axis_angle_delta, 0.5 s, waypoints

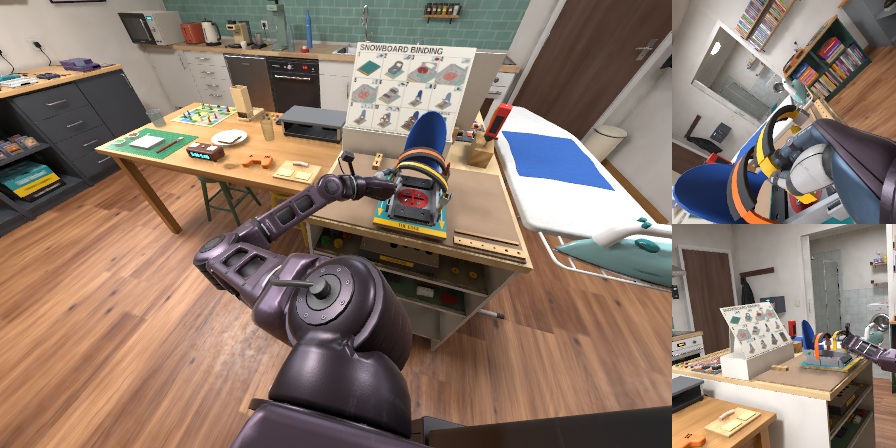R 17 -622 172, -38 -93 -2, -90 37 -21, 0, tips 12 32 105, 21 44 105, 6 43 105, -9 36 47, -18 35 43. Base. Head -78 46. Camera 67 -82 512, 14 -68 -72, -98 -20 0

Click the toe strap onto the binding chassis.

position: -0.1 0.0 2.2; rotation: -0.33 0.82 0.48 5.4; thumb: -0.2 2.4 -1.1; index: -0.3 -1.0 -0.4; middle: -0.2 -1.2 -0.7; ring: 0.0 0.0 0.0; little: 0.0 0.0 0.0
base: 0.0 0.0 0.0
